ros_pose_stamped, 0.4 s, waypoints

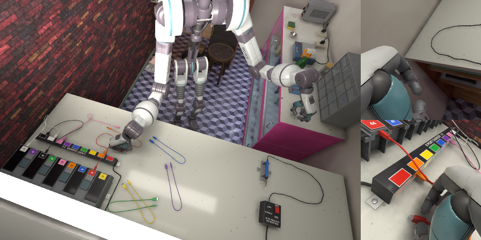R 544 -610 7, 11 0 -99, -31 -95 -3, 8, tips 24 38 133, 26 78 135, 9 54 84. L 621 482 202, 0 1 -100, -94 -34 -1, 2, tips 24 -42 133, 27 -75 135, 9 -54 93. Base. Camera 1010 -382 1102, -48 15 -86, 22 97 5
right_pose: {position: {x: 0.5442, y: -0.6103, z: 0.0067}, orientation: {x: -0.986, y: 0.159, z: -0.054, w: 0.009}}
right_gripper: {position: 0.0081}
right_thumb: {thumb_x: 0.0242, thumb_y: 0.0377, thumb_z: 0.1329}
right_index: {index_x: 0.0262, index_y: 0.0780, index_z: 0.1349}
right_middle: {middle_x: 0.0090, middle_y: 0.0544, middle_z: 0.0837}
left_pose: {position: {x: 0.6211, y: 0.4816, z: 0.2024}, orientation: {x: -0.820, y: 0.572, z: 0.003, w: 0.006}}
left_gripper: {position: 0.0024}
left_thumb: {thumb_x: 0.0239, thumb_y: -0.0417, thumb_z: 0.1329}
left_index: {index_x: 0.0269, index_y: -0.0749, index_z: 0.1355}
left_middle: {middle_x: 0.0090, middle_y: -0.0540, middle_z: 0.0928}
base: {forward: 0.0000, left: 0.0000, turn_left: 0.000}

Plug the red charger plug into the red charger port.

right_pose: {position: {x: 0.5430, y: -0.6105, z: 0.0097}, orientation: {x: -0.986, y: 0.159, z: -0.054, w: 0.009}}
right_gripper: {position: 0.0087}
right_thumb: {thumb_x: 0.0239, thumb_y: 0.0375, thumb_z: 0.1329}
right_index: {index_x: 0.0256, index_y: 0.0787, index_z: 0.1355}
right_middle: {middle_x: 0.0090, middle_y: 0.0547, middle_z: 0.0919}
left_pose: {position: {x: 0.6212, y: 0.4819, z: 0.2021}, orientation: {x: -0.820, y: 0.572, z: 0.003, w: 0.006}}
left_gripper: {position: 0.0026}
left_thumb: {thumb_x: 0.0238, thumb_y: -0.0415, thumb_z: 0.1329}
left_index: {index_x: 0.0261, index_y: -0.0749, index_z: 0.1348}
left_middle: {middle_x: 0.0090, middle_y: -0.0540, middle_z: 0.0934}
base: {forward: 0.0000, left: -0.0001, turn_left: 0.000}
